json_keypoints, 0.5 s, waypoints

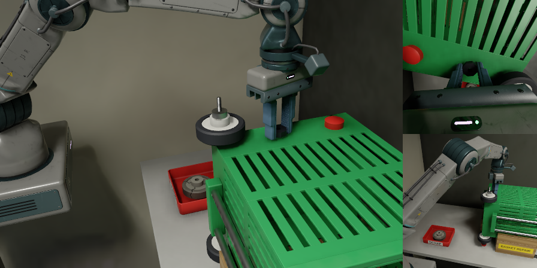R 591 -346 353, -1 0 -100, -96 -30 1, 29. Base. Camera 307 -927 691, 20 86 -47, 96 -27 -7
{"arm": {"points": [591.4, -346.3, 473.2, 613.8, -338.8, 353.0, 567.3, -353.3, 353.4]}, "base": [0.0, 0.0, 0.000]}

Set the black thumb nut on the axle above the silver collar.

{"arm": {"points": [582.1, -343.6, 514.5, 590.7, -340.3, 394.5, 571.7, -346.4, 394.6]}}
